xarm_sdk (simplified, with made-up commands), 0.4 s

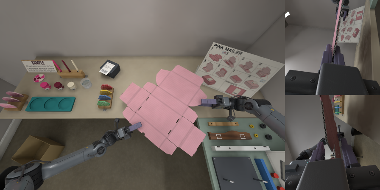R 485 -348 170, 9 99 -9, 15 -10 -98, 40. L 372 16 102, 33 -89 31, 27 -22 -94, 7. Base. Head 0 62. Camera 225 0 752, 47 0 -88, 0 -100 0
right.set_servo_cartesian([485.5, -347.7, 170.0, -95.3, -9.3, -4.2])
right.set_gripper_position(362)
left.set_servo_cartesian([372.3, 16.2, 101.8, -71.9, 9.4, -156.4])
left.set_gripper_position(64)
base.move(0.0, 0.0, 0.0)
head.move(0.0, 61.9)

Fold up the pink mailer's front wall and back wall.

right.set_servo_cartesian([489.3, -300.4, 164.9, -95.1, -9.3, -4.1])
right.set_gripper_position(0)
left.set_servo_cartesian([372.1, 16.3, 102.3, -71.6, 9.4, -156.4])
left.set_gripper_position(0)
base.move(0.0, -0.1, 0.0)
